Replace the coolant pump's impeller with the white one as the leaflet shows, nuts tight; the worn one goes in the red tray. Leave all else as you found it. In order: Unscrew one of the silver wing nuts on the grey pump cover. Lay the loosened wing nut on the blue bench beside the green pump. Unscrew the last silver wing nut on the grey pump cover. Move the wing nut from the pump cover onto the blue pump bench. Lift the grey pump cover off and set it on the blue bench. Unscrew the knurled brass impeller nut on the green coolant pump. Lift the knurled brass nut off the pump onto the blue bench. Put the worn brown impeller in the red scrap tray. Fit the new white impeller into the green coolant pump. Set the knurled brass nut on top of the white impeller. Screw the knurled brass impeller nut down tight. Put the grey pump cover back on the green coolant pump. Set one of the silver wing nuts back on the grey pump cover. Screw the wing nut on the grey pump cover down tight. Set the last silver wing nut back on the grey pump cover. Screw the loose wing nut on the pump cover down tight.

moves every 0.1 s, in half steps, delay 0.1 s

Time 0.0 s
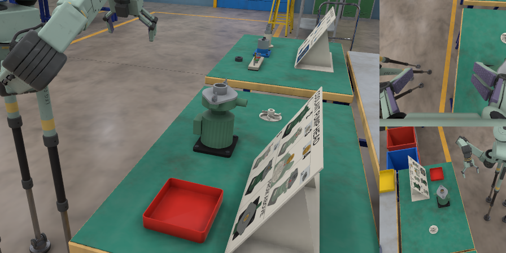C526 R457560530504587549598506481120e423553429

hold
B499502500
B498506500
B496512500
B493518500
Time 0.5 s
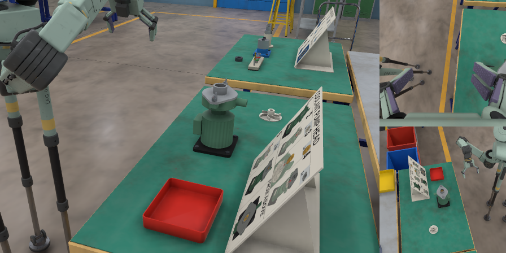C526 R458560531504587549598506481120e423553430

B491524500
B489529500
B487534500
B486537500
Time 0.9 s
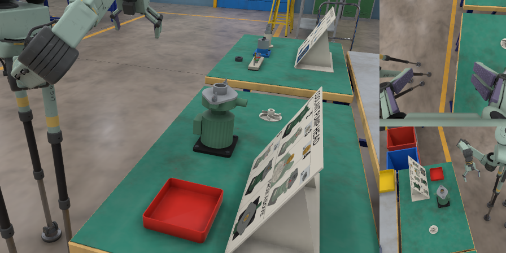C526 R461560542504587549598506481120e426553439

B485540499
B485542499
B485542500
B484543500
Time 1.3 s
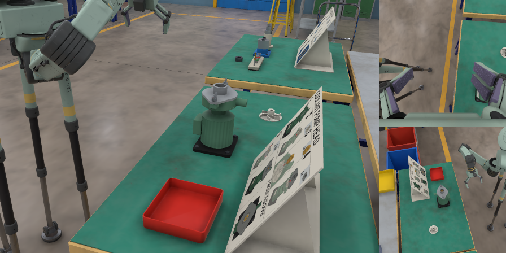C526 R467560559504587549598506481120e432553456

B484541500
B485540500
B487537500
B488533500
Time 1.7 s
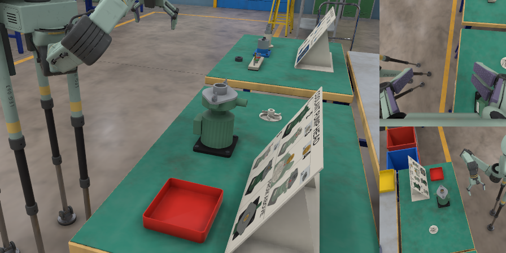C526 R472560578504587549598506481120e437553474

B489530500
B490525500
B493520500
B495513500
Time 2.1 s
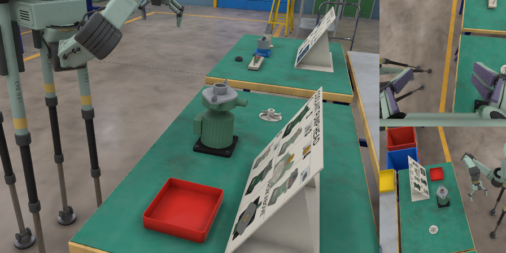C526 R476561590504587549598506481120e442553487

B497507500
hold
hold
hold
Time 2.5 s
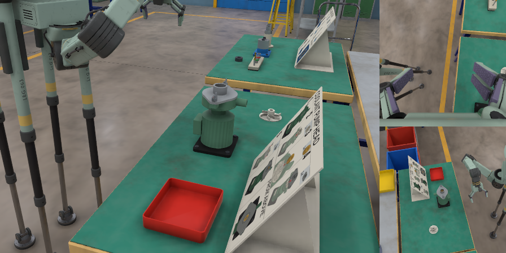C526 R477560592504587549598506481120e443553491

hold
hold
R512504480500504500500
R523510455502512499500
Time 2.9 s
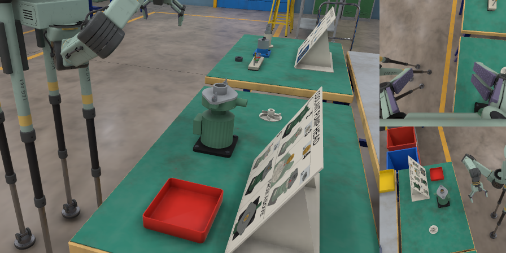C526 R477561592504587549598506481120e443553491

R536516431505534496500
R545520416508554494500
R548520414508564494500
R548520414508568494500
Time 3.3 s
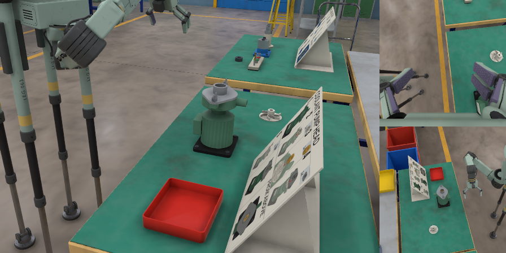C526 R485564577521585549589504454120e432558484

R545520416503566495500
R545520413502566496500
R545518416500566497500
R545518416497566497500
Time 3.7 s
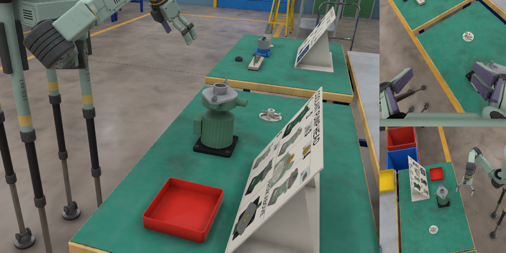C526 R495568559545582535557504418120e413558478

R543518417496566495500
R542518419496564495500e475474508
R540518420495562494500e500492503
R542518419495562491500e516504500
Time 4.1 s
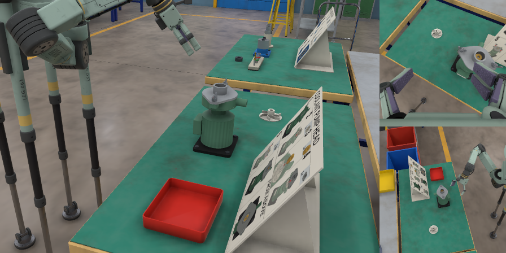C526 R504572541558581509513502401120e403550480

R542518419497562490500e527512498
R540518423498556491500e533514499
R536516431498542494500e521506501
R529512444496526495500e511502501
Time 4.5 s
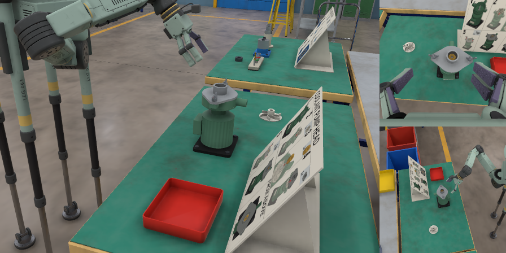C526 R512576524560578483471501404120e407553479

R519506463e503500500
R510504484
R505502493
hold
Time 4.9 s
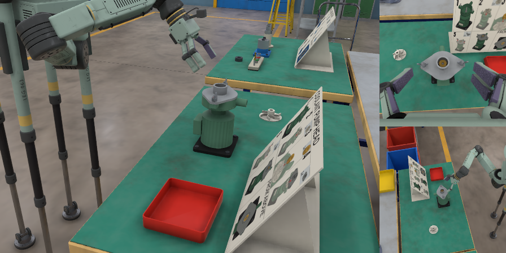C526 R515578517560577477464500407120e408553479

R500500500
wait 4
R502500499
hold
hold
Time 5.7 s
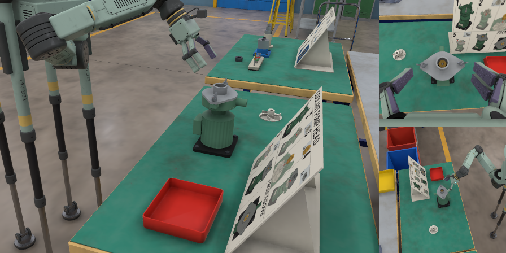C526 R516578517560577477464500407120e408553479

hold
R503500487507512496460
R508502472518526493460
R512504461532544489460
R514506460543560483460
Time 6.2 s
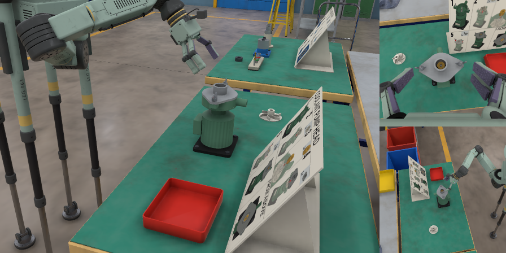C526 R516578514560576476456506410116e408554479

R512508459549570480460
R512510459549570480460
R511512463548566492460
R509514467546560506460
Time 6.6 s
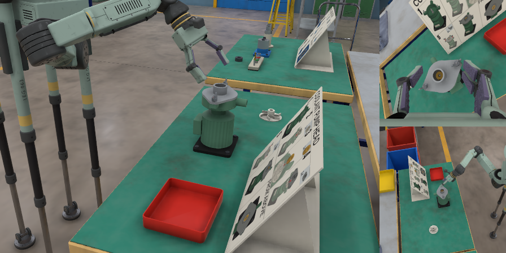C526 R519579505558577474425539447082e408557477

R506514476542550520500
R504512483538542531500
R503512487536538537500
R501514489532536538500e569492523
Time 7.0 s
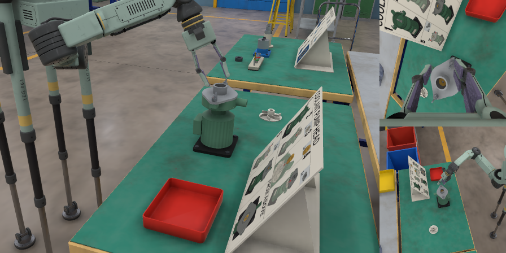C526 R520582500539590481408539494046e417556479

R500518490528536539500e570498525
R499520493524532538500
R501524494516524528500
R499532496508516519500
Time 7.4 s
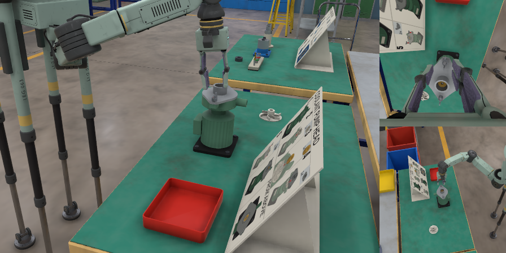C526 R520586497509600496403510524042e431555484

R499538498503508510500
R500536500
R500526500
R500516500499500498466
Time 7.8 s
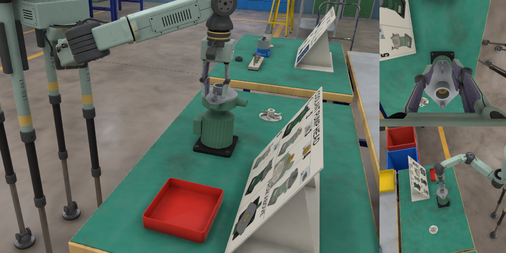C526 R520593497499600500405499531042e435558485

hold
hold
hold
R500500500
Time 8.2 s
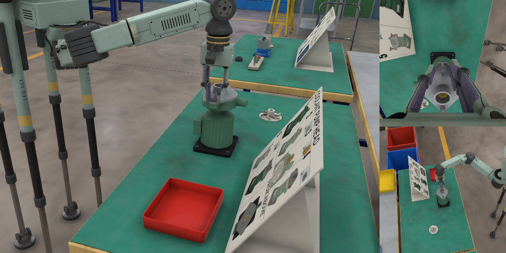C526 R520595497500600500405500532030e434559484

hold
hold
hold
hold
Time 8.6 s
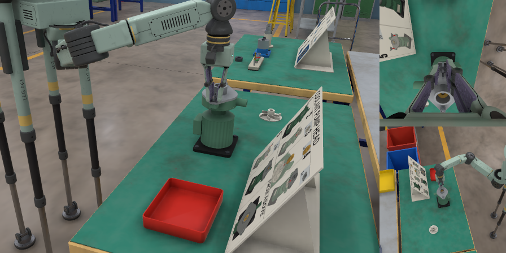C526 R520595497500600500405500531015e434559484

hold
hold
hold
R498500501501476502500
R498500501501450502500e498494501
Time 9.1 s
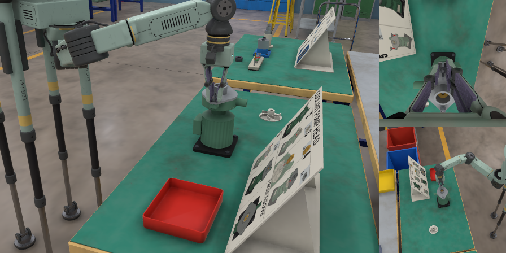C526 R520595497500600500405500530014e434559484

R498500501500422500500e497488503
R498500501500400500500
R500500500500390500500
R500500500500390500500e500500500
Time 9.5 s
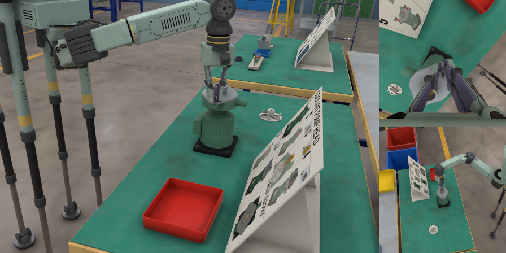C526 R520595497500600500405500470014e434558485

R500500500500388500500e500488503
R500500500500388500500
R499500498500390500500
R500500500500396500528
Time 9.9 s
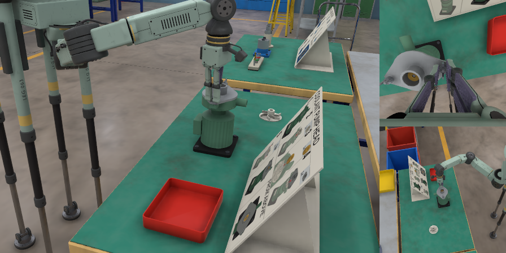C526 R520595497500600500456500410014e434558485

R500500500500434500500e500500500
R500498500500476500500
hold
R500500500
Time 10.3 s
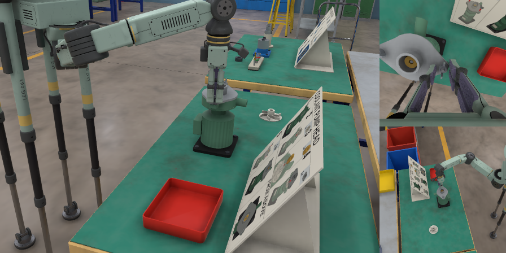C526 R520595497500600500495500400033e434559484

hold
hold
hold
R480500491500508500500
R461500481500516500500
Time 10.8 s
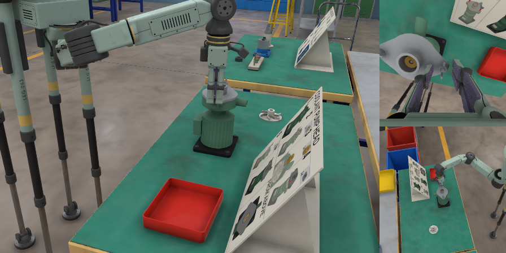C526 R520595497500600500495500400042e434559484

R460498468500518500500
R474498462500518500500
R495500460500518500500
R510500458500518500500
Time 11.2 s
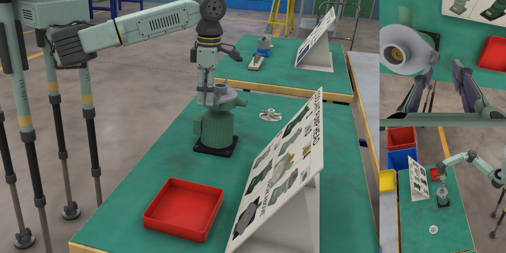C526 R514595492500600500483500401043e427558481

R527500467500518500500
R538500484498518501500
R541500502498518501500
R537500519500518500500
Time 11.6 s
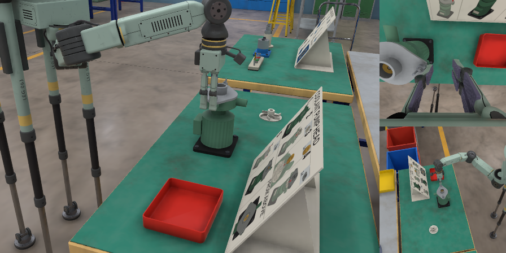C526 R518595485500600501470500405042e431558483

R525500534499518498500
R512500542499518498500
R491500546499518498500
R473500543500518500500
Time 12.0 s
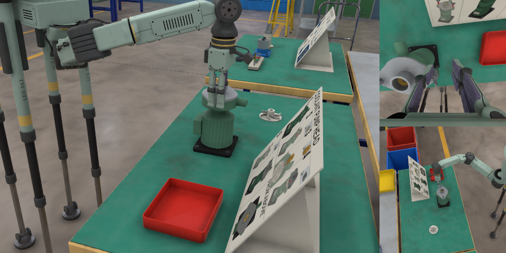C526 R523595490500600500457500409042e436557486

R458498527500518500500
R452498514503518500500
R452500496503518500500
R461500478501518502500
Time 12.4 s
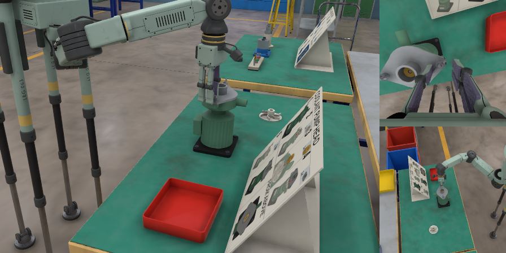C526 R516595497500600500446500416043e429556483

R473500465500518500500
R490500459500518500500
R510500458500518503500
R526500465500518503500
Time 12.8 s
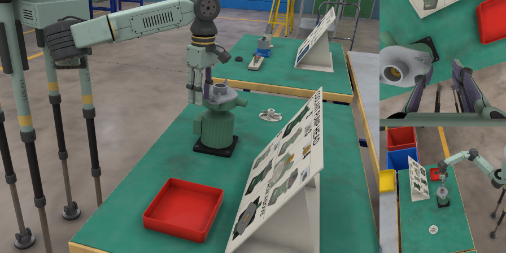C526 R510595491501600500435501424043e423556481

R539500481500518500500
R541500497499518498500
R538500518499518498500
R530498533499518498500
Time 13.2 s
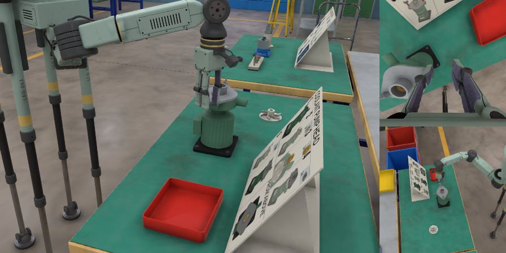C526 R517595487500600501426500433042e429555483

R513500544500518500500
R495500551500518500500
R476500546500518500500
R463498536500518500500
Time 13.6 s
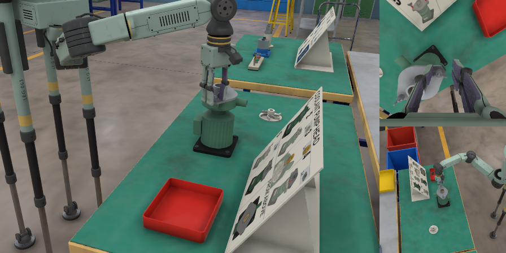C526 R520595495500600500418500443042e433554485

R456498516500518500500
R456500500500518500500
R462500482501518502500
R472500469501518502500
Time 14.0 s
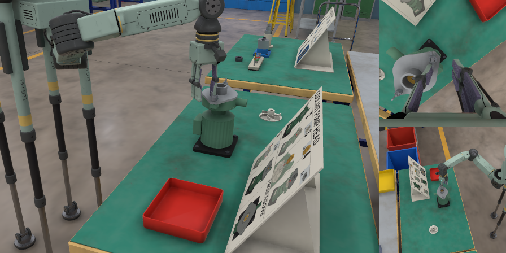C526 R512594499501600499411500455043e425552483

R490500459501516502500
R508500457501518502500
R525500464500518500500
R535500479500518500500
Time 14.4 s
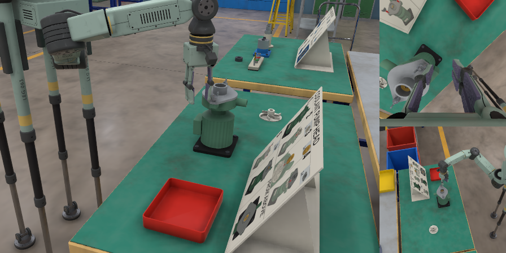C526 R509594492500600501406500467042e421552482

R540500498500518500500
R541500515497518500500
R531500531497518500500
R519500544500518500500
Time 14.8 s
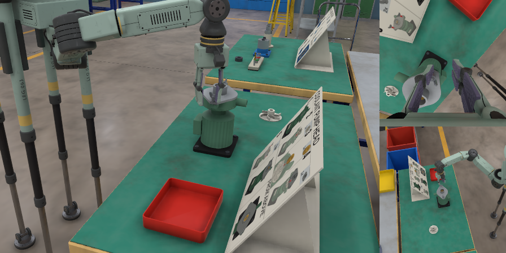C526 R517594491500600500402500480042e429551485

R500500550500518500500e503498503
R485498551502518499500
R471498540502516499500
R461498522500516500500
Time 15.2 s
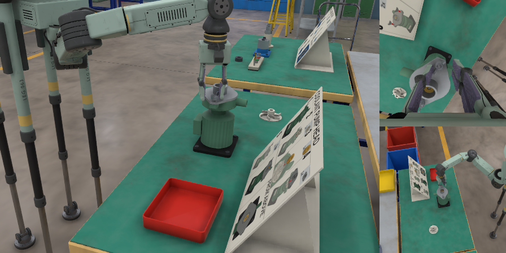C526 R518594500500600500400500493043e430550486

R459498500500518500500
R462500485501518502500
R472500469501518502500
R487500459500518500500
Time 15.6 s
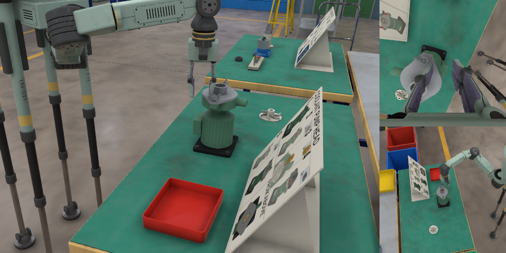C526 R510594502500600500400500506043e422548484

R505500456500518500500
R521500462500518500500
R535500479500518500500
R543500495500518500500
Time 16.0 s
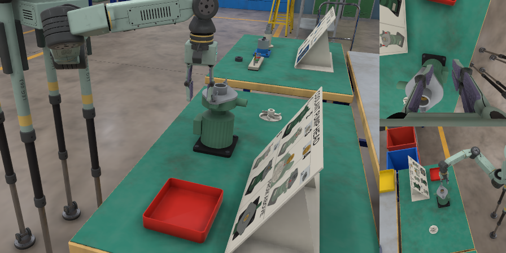C526 R510594494500600500402500519042e421548484

R543500514500518500500
R538500531500518500500
R524500545499518498500
R511500545499518498500
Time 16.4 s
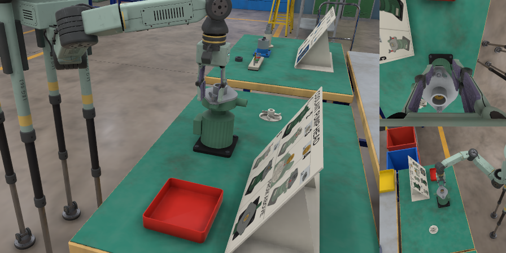C526 R518594496500600501405499532042e430548487

R505498512500526500500
R504500476500532500500
R503500472500522500500
R501500489
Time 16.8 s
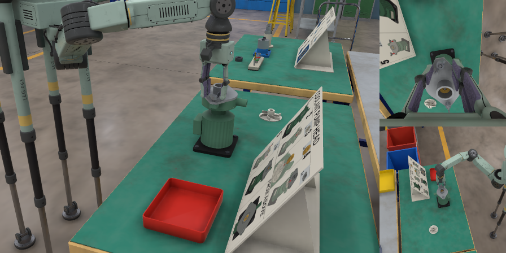C526 R520594498500600500413500549042e431546489

hold
hold
R500500500500528500466e503512495
R500500500500550500500e504518492
